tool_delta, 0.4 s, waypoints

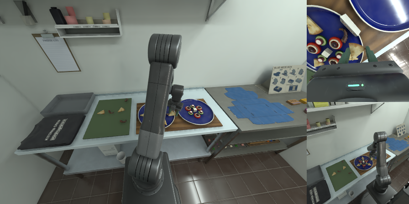R 161 623 554, -1 100 0, 84 1 -54, 48. Base. Head -7 42. Camera 718, 0 67 74, 100 0 0

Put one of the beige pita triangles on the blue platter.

R590589512499500498499 B500500500 E501500
